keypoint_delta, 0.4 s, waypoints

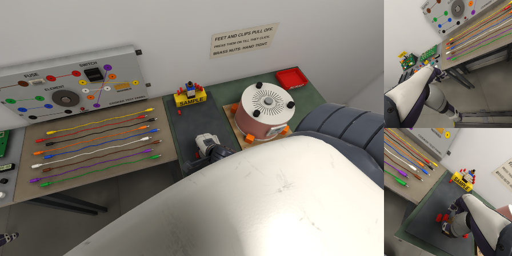R 36 679 277, -5 100 3, -28 -4 96, 8, tips 15 34 123, 15 69 125, 7 45 62, -10 43 56, -22 42 51. L -465 594 -56, 0 100 0, 56 0 -83, 96, tips 15 12 123, 21 -106 124, 4 -106 125, -13 -107 122, -28 -104 102. Base. Head -34 60. Camera 1526, 0 87 50, 100 0 0

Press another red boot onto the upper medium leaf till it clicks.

R482469543502501497498499509t500492502i500499500m500498509r500498508l501498507 L500500500 B500500500 E499499
